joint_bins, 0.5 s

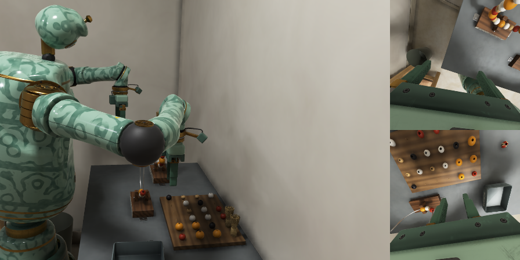R joints 91 57 -82 122 124 -114 110, 424 -236 173, 0 0 -100, -12 -99 0, 38. L joints 81 80 -63 133 135 -121 95, 360 332 215, 0 -1 -100, 1 -100 1, 110. Torso joints 275. Base. Camera 123 -1173 583, 35 90 -25, 94 -35 6

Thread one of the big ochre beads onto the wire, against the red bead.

77 131 130 98 65 171 76 88 128 128 128 128 128 128 128 255 128 128 128 128
